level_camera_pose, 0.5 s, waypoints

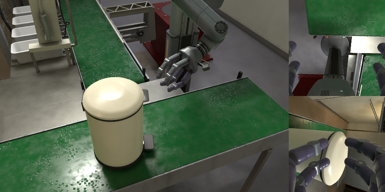R 84 585 733, -73 41 -55, -32 -91 -26, 30, tips 22 -25 176, 22 25 176, -22 25 176, -22 -24 176. L 474 308 1109, 0 100 0, -93 0 -36, 151, tips 22 88 176, 22 -88 176, -22 -88 176, -22 88 176. Camera 1864, 0 67 74, 100 0 0
R521646433427541445468409474030t500500500i500500500m500500500r500500500 L619577527500600500407500464151t500500500i500500500m500500500r500500500

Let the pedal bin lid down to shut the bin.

R521646433428542445467409475078t500473500i500528500m500528500r500471500 L619577528500600500407500464151
